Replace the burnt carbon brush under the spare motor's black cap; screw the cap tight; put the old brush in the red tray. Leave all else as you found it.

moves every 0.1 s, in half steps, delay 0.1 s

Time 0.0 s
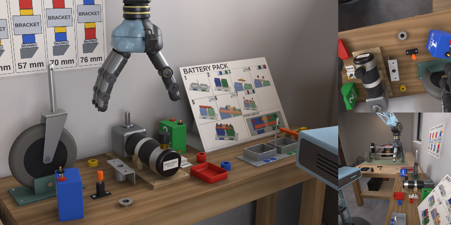C516 R483561492500600500407500464152t500408676i530590678m500590678r470590678e583434487

hold
Ri500503499r500503499
Ri500513494r500513494
Ri500520490r500520490
Ri500527483r500527483
Ri500521485r500521485
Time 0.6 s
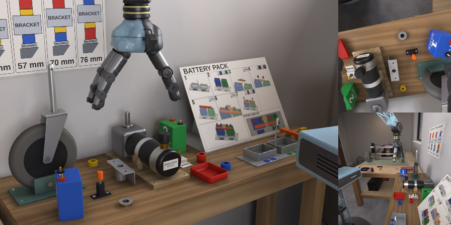C516 R483561492500600500407500464152t500408676i530606671m500590678r470606671e583434487

Ri500514489r500514489
Ri500507494r500507494
hold
hold
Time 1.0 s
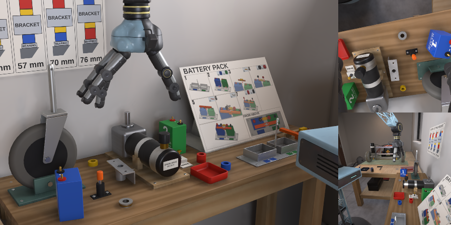C516 R483561492500600500407500464152t500407676i530624658m500590678r470624658e583434487

R503504508500512500500t500504500m500497500
R508510518500532500500t500507500m500493500
R515518532500556500500t500510500m500490500
R519522544500576500500t500510499m500490499
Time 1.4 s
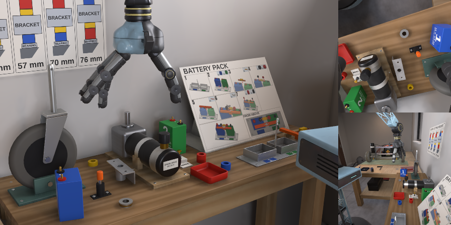C516 R484563495500600500402500480148t500413676i530625657m500584679r470625657e583434486

R524528554500590500500t500509499m500490499
R525530557500596500500t500508500m500490500
R523528550500598500500t500507500m500490500
R518520537502598501500t500506500m500489500
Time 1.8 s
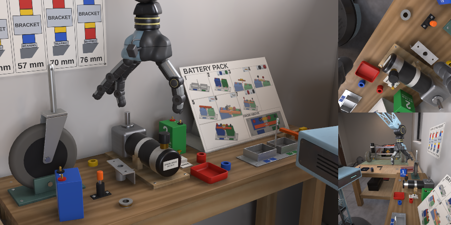C516 R489569506501600499411501546124t500424676i530625657m500571678r470625657e582434486

R513514527502596501500t500507500m500489500
R510512523500594500500t500507500m500489500
R510512523500594500500t500508499m500489500
R510512523500596500500t500509499m500489500
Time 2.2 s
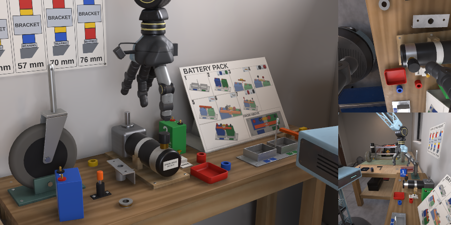C516 R491572512500600499464501593103t500431676i530625657m500558678r470625657e580435483

R511512521502596501500t500509500m500489500
R510512523502594501500t500509500m500488500
R508512523500594500500t500509500m500488500
R510512523500596500500t500509500m500488500
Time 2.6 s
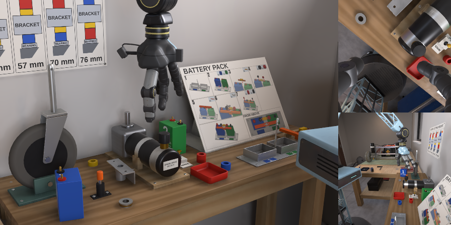C516 R494575518500600500542500591076t500443676i530625657m500542678r470625657e577435479

R510512523500596500500t500509500m500495500
R511512521500594500500t500510500m500495500
R511512521501594498500t500511500
R510512523501596498500t500512500m500497500
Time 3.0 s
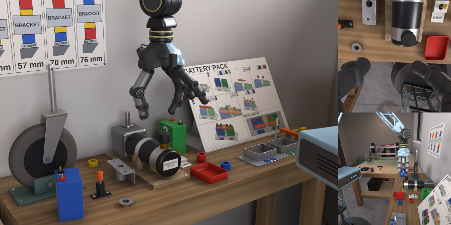C516 R496578522500600500588500548060t500452676i530625657m500535678r470625657e574436477

R508512523500596500500t500507500m500499500
R509510521500584500500t500505499i500498502m500490498r500498502
R509508516500568500500t500501500i500501500m500499500r500501500
R505506510500546500500t500504500
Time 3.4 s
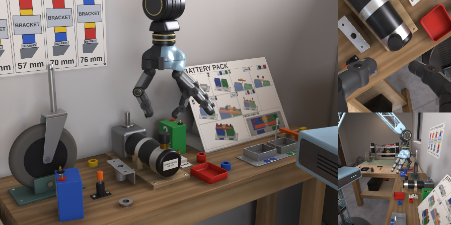C516 R498580527500600499598500478045t500461676i530624657m500529677r470624657e570438473

R504504506500528500500t500504500i500499501m500497500r500499501
Rt500510498i500495504m500486496r500495504
Rt500502500i500501499m500502500r500501499
hold
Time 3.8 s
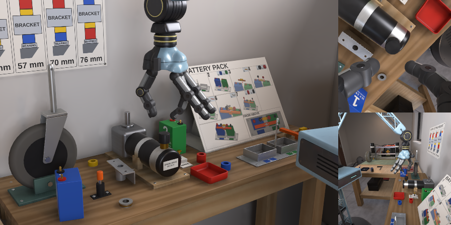C516 R498581528500600499594500466033t500466675i530620661m500523676r470620661e569438472

Ri500505496r500505496
R499504502t500500501i500504496m500503501r500504496
R500522506500498500500i500502498r500502498
R500544511500496500500
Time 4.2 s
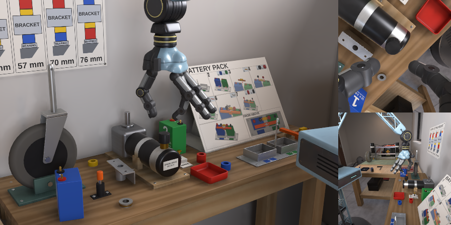C516 R498582528500600499594500467043t500465676i530624657m500532678r470624657e569439473

R501562513500494500500
R501566509502494501500t500502500m500498500
R500552504t500505500m500495500
R502534501500500500500t500509500m500492500
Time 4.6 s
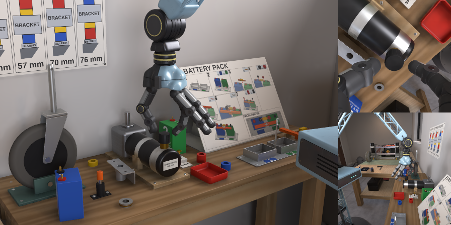C516 R498594530500600500596500470041t500467676i530625657m500531678r470625657e562443476

R502518501t500511500m500490500
Rt500504500m500497500
Rt500505498i500497502m500493497r500497502
Rt500512495i500493506m500480492r500493506
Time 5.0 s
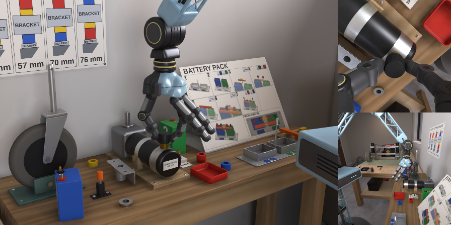C516 R498598530500600500595500470028t500473677i530625657m500525678r470625657e560446478

Rt500521491i500493506m500469486r500493506
Rt500521491i500492506m500469486r500492506
R502498501500496500500t500523491i500492506m500468486r500492506
R502498501500476500500i500492506r500492506
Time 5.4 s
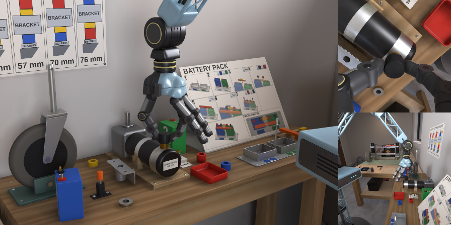C516 R498598530500600500596500471025t500474675i530616664m500523677r470616664e559446478

R502498501500450500500i500492505r500492505
R502498501500424500500i500492505r500492505
R502498501500406500500i500492505r500492505
R502498501500398500500i500492505r500492505
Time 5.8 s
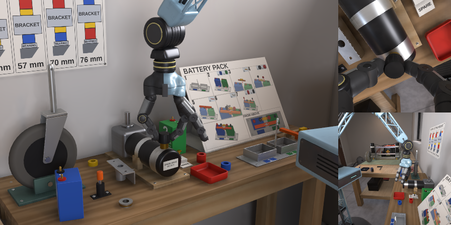C516 R498598531500600500599500512024t500475675i530606671m500522677r470606671e561445481

R502498501500396500500i500493504r500493504
R502498501499396502500
R502498501499396502500e527498545
R501498503500396500500
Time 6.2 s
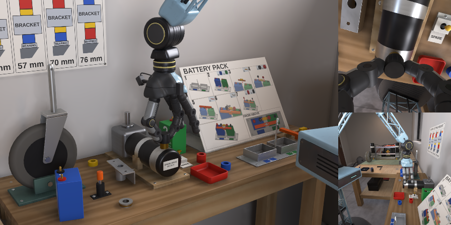C516 R498598531500600500563500577024t500475675i530599675m500522677r470599675e566444489

R501498503500396500500i500498501r500498500
R500498500500396500500t500520493m500472488
R499498502499396502500t500518494m500474490r500498501
R499498502499398502500t500516494m500477491r500498501
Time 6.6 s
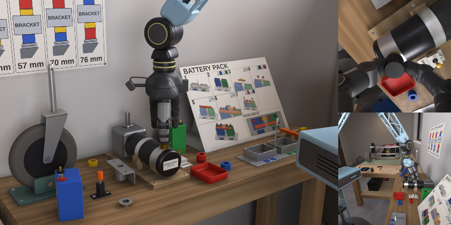C516 R498598530500600500491500600024t500475675i530597676m500523677r470596675e570445497

R499498502500398500500t500515495m500478492
R500498500500398500500t500514495m500480492
R500498500500398500500m500480493e527510547
R500498500500398500500m500481493
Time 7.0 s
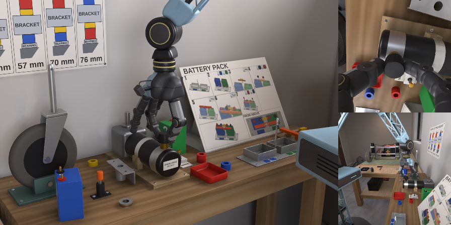C516 R498598530500600500425500566025t500474676i530597676m500523677r470595676e575446505

R499498502500398500500
R500498500498398499500t500513496
R500498500498400499500
R500498500500402500500
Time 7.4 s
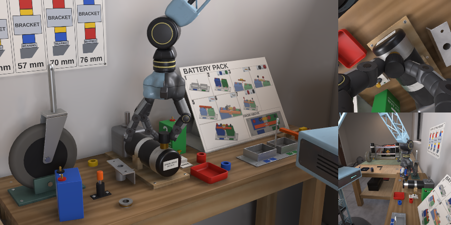C516 R498598530500600500401500487025t500474676i530597676m500523677r470595676e581449517

R500498500500402500500m500482494
R500498500500404500500t500513496m500483494
R500498500500404500500
R500498500500402500500t500512496e524524548
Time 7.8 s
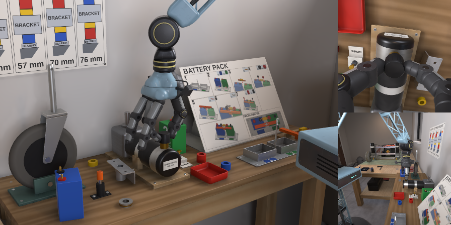C516 R498597530500600500428500430025t500474676i530597676m500523678r470595676e584452524

R500500500500402500500
R502498501500404500500
R501498498500404500500
R500500500500406500500
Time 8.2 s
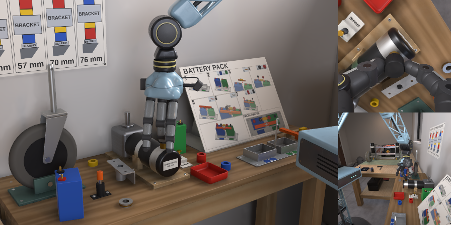C516 R498597530500600500493500400025t500474676i530597676m500523678r470595676e589457533

R502498501500408500500
R502498501500408500500e521536545
R502498501500406500500
R502498501500408500500
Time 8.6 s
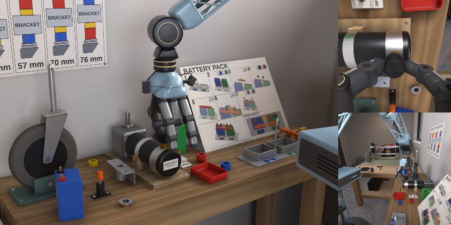C516 R498597530500600500559500419025t500474676i530597676m500523678r470595676e593464543

R501498498500410500500
R502498501500418500500t500506498m500491497e517536534
R502498501500430500500t500501500m500499500
R502498501500448500500t500499500m500501500
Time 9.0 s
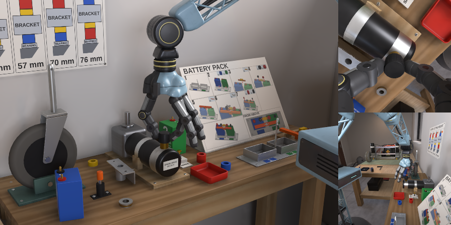C516 R498597530500600500597500476027t500473676i530597676m500523678r470595676e597474552

R502500501500474500500
R501500498t500500499m500501500
Rt500500499m500501500
Rt500496500m500504500
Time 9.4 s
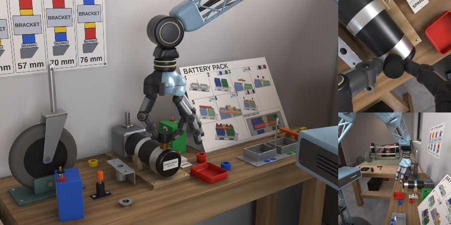C516 R498597531500600500599500488029t500472676i530597676m500524678r470595676e598475553

Rt500495500i500513492m500505500r500515492
Ri500517490r500517491
R500500500500504500500t500498500i500516490r500517490
R500500500500524500500i500516489r500516489
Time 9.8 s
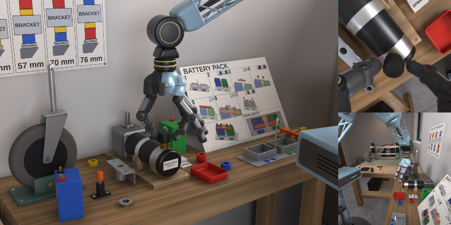C516 R498597530500600500599500487038t500467676i530610668m500529678r470609669e598475553

R501500498500550500500t500501500i500512491m500501500r500513490
R501500498500570500500e489472474
R500498500500582500500i500503497r500504497
R499498502500590500500i500502498r500504496
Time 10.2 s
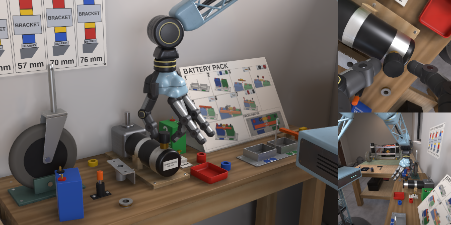C516 R498597530500600500586500449039t500468676i530623659m500530678r470621660e596471549

R498498499500592500500i500503497r500503497e482464463
R500500500500592500500
R502500501500592500500i500504496
R501498498500592500500
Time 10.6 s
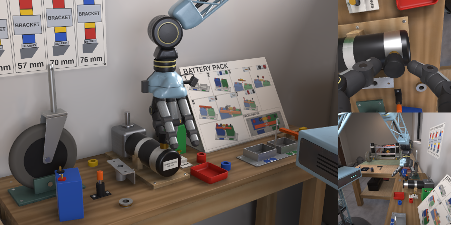C516 R498597530500600500534500406039t500468676i530622660m500530678r470624657e593463541

R499498497500594500500e481472460
R500500500500596500500i500504496
R499500502500598500500i500503497
R500498500500596500500
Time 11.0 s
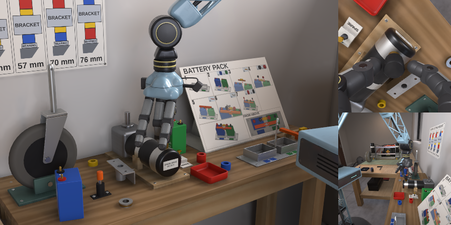C516 R498597530500600500464500407039t500468676i530622659m500530678r470624657e589456532

R500498500500596500500
R499500502500596500500
R500500500500596500500
R500500500500596500500
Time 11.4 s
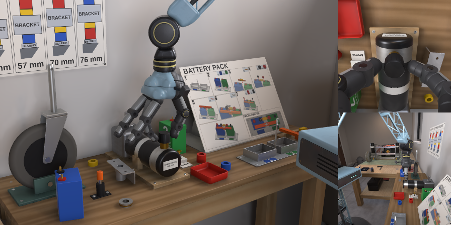C516 R497597530500600500411500454039t500468676i530621660m500530678r470624657e584451522

R502498501500598500500
R499498502500600500500e482488465
R500500500500600500500i500503497
R502500501500600500500
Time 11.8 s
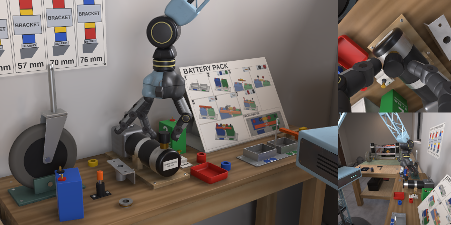C516 R497597530500600500404500526039t500468676i530621660m500530678r470624657e579448514

R502498501500602500500
R502500501500602500500i500503497
R500500500500600500500
R501500498500600500500
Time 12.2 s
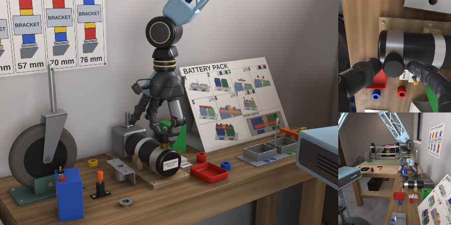C516 R498597531500600500457500590039t500468676i530619662m500530678r470624657e574445503

R503498499500602500500i500503497
R502500501500602500500
R500500500500600500500i500503497
R500500500500600500500i500507494
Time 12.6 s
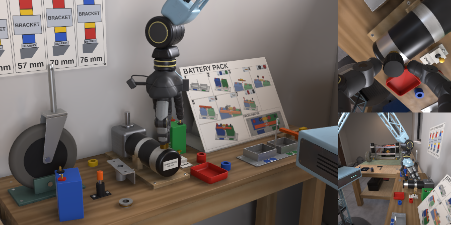C516 R498597531500600499522501597039t500468676i530618663m500530678r470624657e570444496

R502500501501602498500
R501500498501602498500i500507493e482500465
R501500498500600500500i500503497
R502500501500600500500
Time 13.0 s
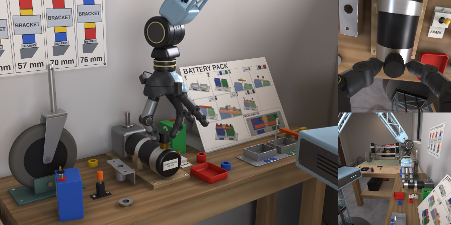C516 R498597530500600499584500555039t500468676i530623659m500530678r470624657e566444489

R500500500500602500500
R499500497501594498500t500503500m500497500
R501500498501576498500t500505500m500495500
R500500500500552500500t500505500m500495500
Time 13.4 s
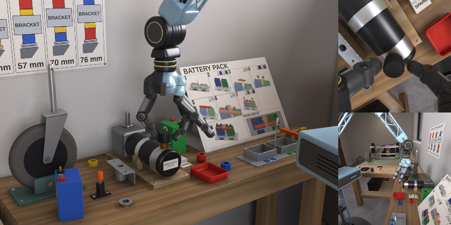C516 R498597530500600499599500486036t500469676i530622660m500529678r470624657e562445481

R500500500500524500500t500505500m500495500
Rt500501500m500495500
Rt500504499i500502498m500495499
Rt500512496i500499500m500483494r500495505
R502500501500488500500t500520492i500496503m500472487r500493506
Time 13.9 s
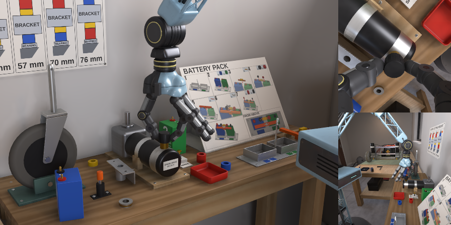C516 R498597530500600500595500470029t500472676i530622660m500524678r470624657e560445478

R502498501500466500500t500521492i500494505m500471487r500493506
R502498501500440500500t500521492i500495504r500492506
R502498501502416501500i500496503m500471487r500492506
R502496501502402501500i500496503r500492506
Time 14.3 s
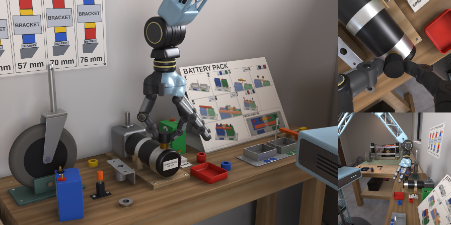C516 R498597530500600500600500502025t500474675i530613667m500522677r470615665e562445482

R502498501500398500500r500492505
R499498502500398500500i500497502m500471488r500492505
R499496502500398500500
R500498500500398500500r500494504
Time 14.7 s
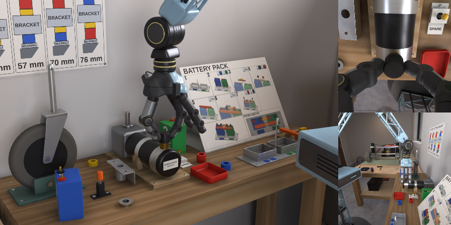C516 R498597531500600500571499570025t500474675i530608670m500522677r470606671e567444490

R499498502500398500500e527500547
R499496502498398499500t500519493m500472488r500497501
R499498502497398501500m500473488r500500499
R500498500499398502500m500474489r500500499
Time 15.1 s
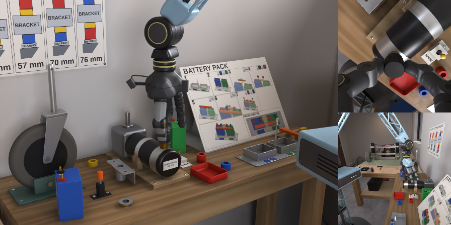C516 R498597531501600500512499599025t500474675i530608670m500522678r470601674e570444497

R500498500500398500500t500518493i500499500r500496501
R500498500500400500500r500494503
R500498500498400499500i500498501
R500498500498398499500i500495503
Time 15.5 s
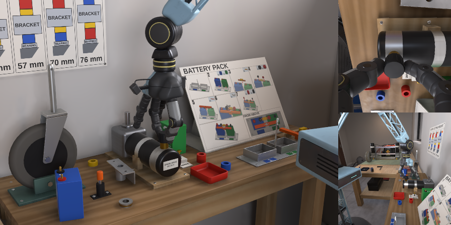C516 R498597531500600501440500580025t500474675i530606671m500522678r470597675e575445505

R500498500500398500500
R500498500500398500500
R501498498500400500500
R501498498498402499500
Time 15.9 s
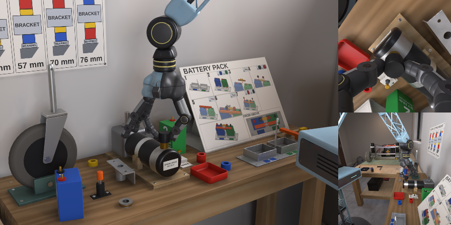C516 R498597530500600501401500516025t500474675i530602673m500522678r470595676e579448513

R501498498498402499500e526520549
R501498498500404500500
R501498498500404500500
R501498498500402500500
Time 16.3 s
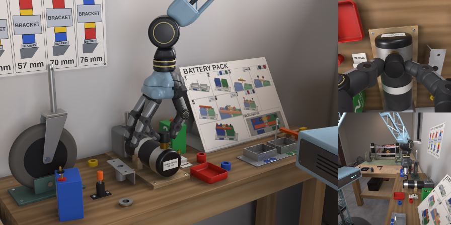C516 R498597530500600500416500446025t500474675i530602674m500522678r470595676e584451523

R503498499500402500500
R503498499500404500500
R503498499501404498500e522530547
R503498499500404500500
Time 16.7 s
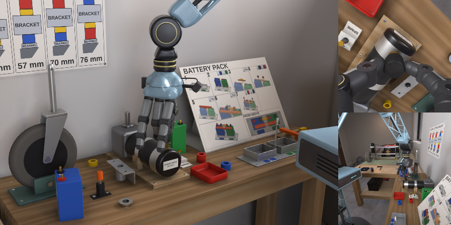C516 R498597530500600500473500404025t500474675i530602674m500522678r470595676e589456532

R503498499500406500500
R503498499500408500500
R503498499500408500500
R503498499500408500500
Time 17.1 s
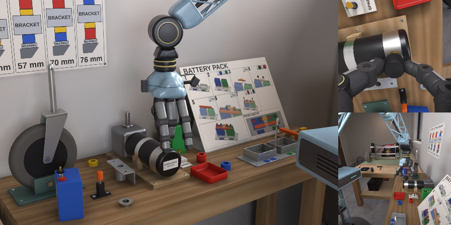C516 R498597530500600500543500410025t500474675i530602674m500522678r470595676e593463541

R502498501500408500500e517538539
R502498501500410500500t500516495i500499500m500478491
R502498501500422500500t500507498m500490497
R503498499502436501500t500499500i500501500m500499500e512528524
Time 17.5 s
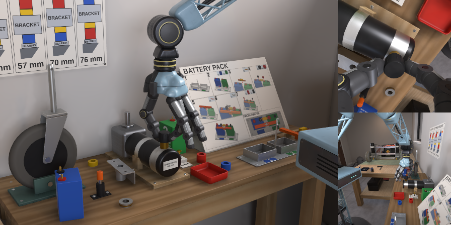C516 R498597530500600499593500464025t500474676i530601674m500522678r470595676e597473551

R502498501502460501500m500501500
hold
R501498498500498500500t500500499m500501500
Rt500499500i500499500m500502500
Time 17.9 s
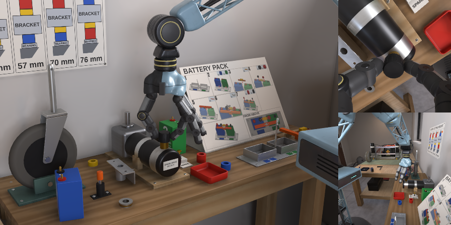C516 R498597531500600500599500487029t500471676i530603674m500524678r470595676e598475553

Rt500496500i500505497m500506500r500507497
R500500500t500495500i500509494r500517491
R500500500500512500500i500511493r500518489
R500500500500534500500t500499500i500514489r500515490
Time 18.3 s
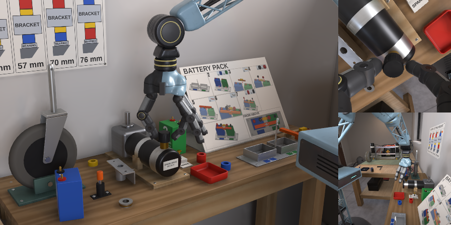C516 R498597530500600500599500488037t500468676i530608671m500528678r470602673e598475553

R498500499500558500500t500501500i500515489r500513490
R498500499500576500500r500511491
R500498500500586500500
R503498499500590500500i500504496e485466466
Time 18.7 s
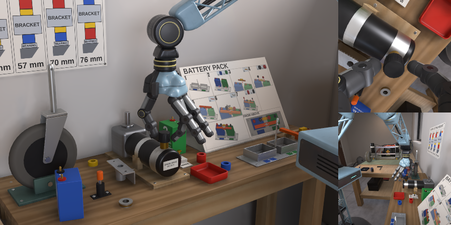C516 R498597530500600500587500451039t500467676i530620661m500530678r470620661e596470548

R501498498500592500500
R499500502500592500500i500502498r500501499
R498500499500592500500
R500500500500594500500
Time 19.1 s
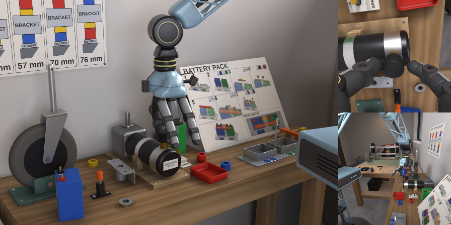C516 R498597530500600500536500407039t500468676i530624657m500530678r470624657e593462540

R500498500500596500500
R500498500500596500500
R500498500500596500500e482476463
R500500500500596500500
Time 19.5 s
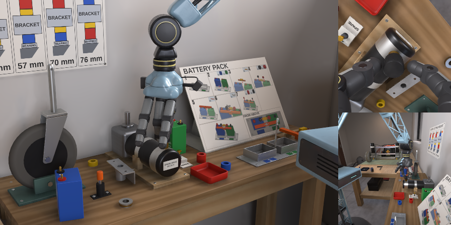C516 R498597530500600500457500410039t500468676i530624657m500530678r470625657e587454529

R502500501500596500500
R500498500500596500500
R500498500500596500500
R499500502500598500500
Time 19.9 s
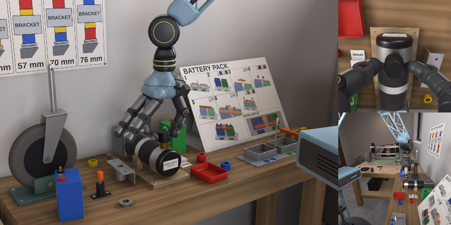C516 R498597530500600500412500453039t500468676i530624657m500530678r470625657e584451522

R500500500500598500500
R500500500500600500500
R502500501500600500500
R501500503500600500500
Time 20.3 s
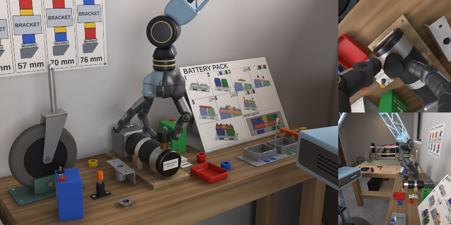C516 R498597530500600500403500525039t500468676i530624657m500530678r470625657e579447513

R502498501500600500500
R500498500502602501500e482492463
R500500500502602501500
R502500501500602500500
